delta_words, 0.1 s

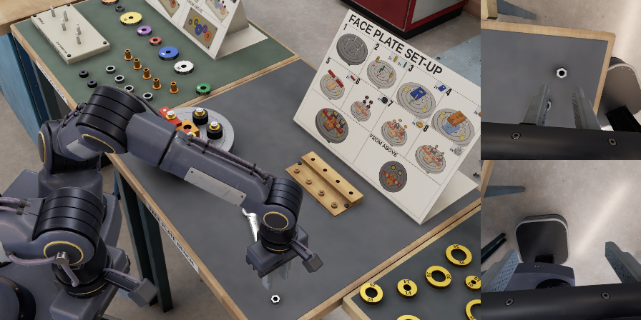R -198 736 413, 0 100 0, -35 0 -94, 110. L 59 967 645, -1 100 1, -82 0 -58, 29. Base. Camera 1046, -1 70 71, 100 1 0

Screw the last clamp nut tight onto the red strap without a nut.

R right 0 L right 3 down 20 near 5 tipnear 1 ccw 2 B500500500
